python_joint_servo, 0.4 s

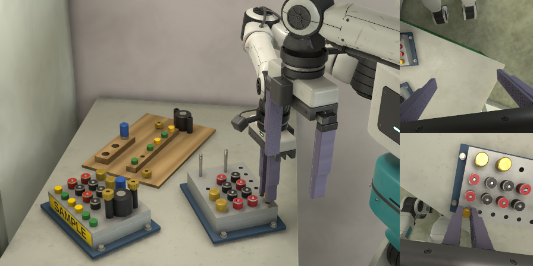R joints 107 66 -103 138 -84 86 73, 303 -239 83, 0 0 -100, -3 -100 0, 16. L joints 139 13 -111 74 -43 97 -125, 437 57 344, 0 0 -100, 0 100 0, 128. Torso joints 318. Base. Camera 946 826 894, -36 -80 -47, -91 40 1
right.servo_j([1.859, 1.153, -1.804, 2.415, -1.467, 1.506, 1.279])
right.gripper.move(0.016)
left.servo_j([2.424, 0.225, -1.933, 1.290, -0.750, 1.700, -2.178])
left.gripper.move(0.128)
torso.move(0.318)
base.move(0.000, 0.000, 0.000)

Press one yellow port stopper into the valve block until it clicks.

right.servo_j([1.835, 1.151, -1.817, 2.416, -1.500, 1.489, 1.283])
right.gripper.move(0.000)
